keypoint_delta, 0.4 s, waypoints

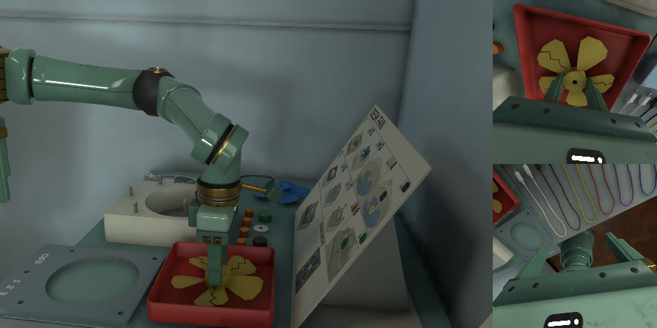R -293 191 401, 0 100 0, -37 0 -93, 110. L -34 384 621, 0 100 0, -12 0 -99, 41. Base. Camera 1205, 1 31 95, 100 -3 0

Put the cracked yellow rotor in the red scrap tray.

R500500500 L499510500502501509499501490 B500500500
